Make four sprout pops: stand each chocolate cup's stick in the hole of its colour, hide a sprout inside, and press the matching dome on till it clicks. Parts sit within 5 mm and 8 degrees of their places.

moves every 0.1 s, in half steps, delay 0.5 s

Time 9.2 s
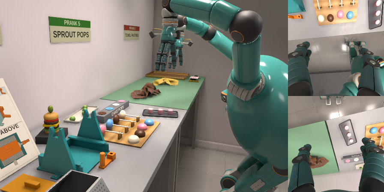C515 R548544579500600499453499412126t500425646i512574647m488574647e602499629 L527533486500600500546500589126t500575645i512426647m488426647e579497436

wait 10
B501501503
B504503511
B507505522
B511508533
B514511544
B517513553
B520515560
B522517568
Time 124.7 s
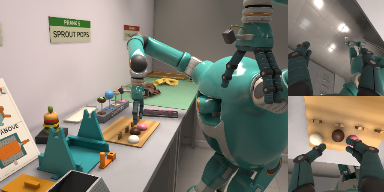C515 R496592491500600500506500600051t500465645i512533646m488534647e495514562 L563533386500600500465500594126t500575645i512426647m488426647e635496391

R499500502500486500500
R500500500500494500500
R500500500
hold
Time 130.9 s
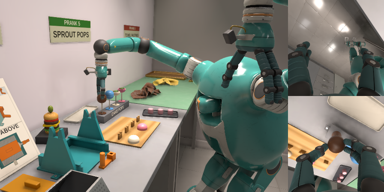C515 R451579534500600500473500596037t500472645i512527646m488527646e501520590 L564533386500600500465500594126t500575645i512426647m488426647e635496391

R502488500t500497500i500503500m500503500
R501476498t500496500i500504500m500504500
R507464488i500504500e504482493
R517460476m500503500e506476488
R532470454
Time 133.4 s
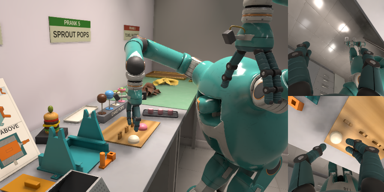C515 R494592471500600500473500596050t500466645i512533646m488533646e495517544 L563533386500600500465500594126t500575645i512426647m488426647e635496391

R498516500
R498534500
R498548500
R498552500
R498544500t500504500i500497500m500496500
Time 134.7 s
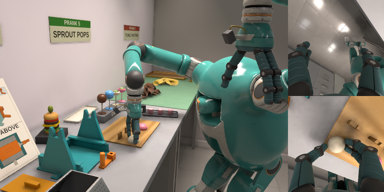C515 R494605471500600500473500596042t500470645i512529646m488529646e493524542 L563533386500600500465500594126t500575645i512426647m488426647e635497391

R500500500i500493498m500492498
R500498500m500491498
R500494502i500492498
R499484506
R497474515
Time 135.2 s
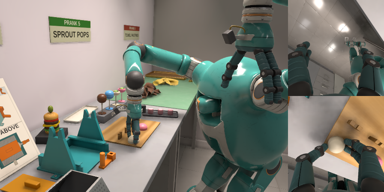C515 R494605471500600500473500596038t500472645i512527646m488528646e493524542 L563533386500600500465500594126t500575645i512426647m488426647e635497391

R492466535e504474536
R486462557
R482460580
R479464595
R476462602
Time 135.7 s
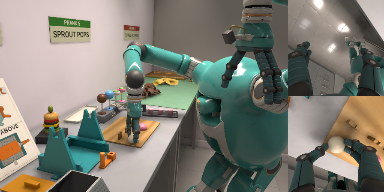C515 R494602473500600500473500596038t500472645i512527646m488527646e493523544 L563533386500600500465500594126t500575645i512426647m488426647e635497391

R475464606
R475464604e529486600
R475464604
R477464604
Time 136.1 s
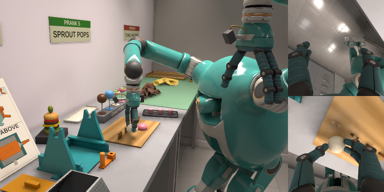C515 R491595486500600499473500596038t500472645i512527646m488527646e494517561 L563533386500600500465500594126t500575645i512426647m488426647e635496391

R477464604502500500500
R475464604
R475464604
R475464604
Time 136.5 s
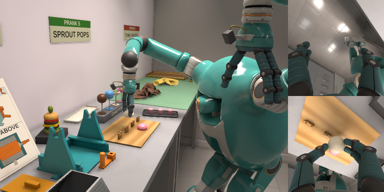C515 R485587509500600499473501596038t500472645i512527646m488527646e500515584 L563533386500600500465500594126t500575645i512426647m488426647e634497391

R475464604
R474466602
R474470602
R477480596
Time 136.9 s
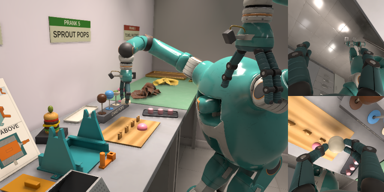C515 R481579531500600500473500596038t500472645i512527646m488527646e510517602 L563532386500600500465500594126t500575645i512426647m488426647e635497391

R479492587
R483500570
R488506548
R494506526
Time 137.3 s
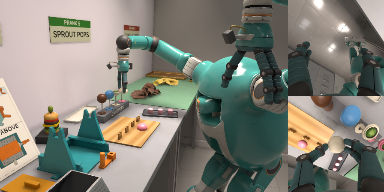C515 R475572554500600500473500596038t500472645i512527646m488527646e520520615 L563533386500600500465500594126t500575645i512426647m488426647e635497391

R496504511
hold
hold
hold
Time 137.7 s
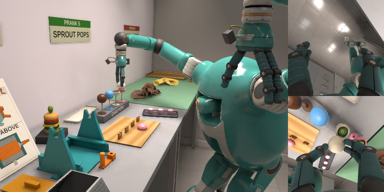C515 R471570572500600500473500596038t500472645i512527646m488527646e527523621 L563533386500600500465500594126t500575645i512426647m488426647e635497391

hold
hold
hold
R498500499
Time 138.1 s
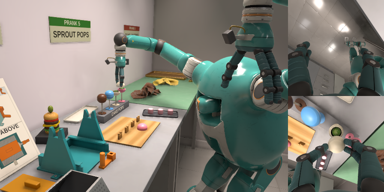C515 R471571574500600500473500596038t500472645i512527646m488527646e527523621 L563533386500600500465500594126t500575645i512426647m488426647e635497391

R491504498
R480512494
R472520492
R475526491
R485528495
R491524498
R498520500
R500518500e502496500
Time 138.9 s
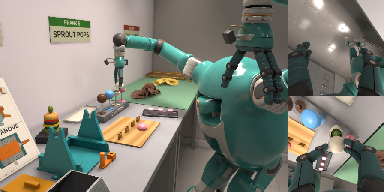C515 R468573573500600500473500596038t500472645i512527646m488527646e524523619 L564533386500600500465500594126t500575645i512426647m488426647e635496391

R500516500
R500514500
hold
hold
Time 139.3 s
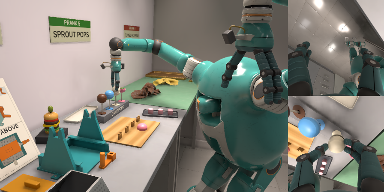C515 R465578572500600500473500596038t500472645i512527646m488527646e523523618 L563533386500600500465500594126t500575645i512426647m488426647e635496391

hold
R500506502t500510498i500495500m500494500
R500500502t500504499i500498500m500497500
R500498502t500499500i500500499m500500499
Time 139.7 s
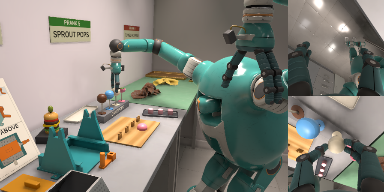C515 R465579572499600500473500596038t500472645i512527645m488527646e523522618 L564533386500600500465500594126t500575645i512426647m488426647e635496391

R500496500t500498500i500501499m500501499
R502488500t500497500i500503500m500503500
R503476497t500496500i500504500m500504500
R507464488
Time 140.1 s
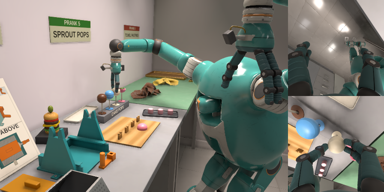C515 R465579572500600500473500596039t500472645i512528646m488528646e523522618 L564533386500600500465500594126t500575645i512426647m488426647e634497391

R515458474500502500500i500503500m500503500
R529472448500506500500i500502501m500502501
R543492427500508500500t500499500
R552510412500510500500
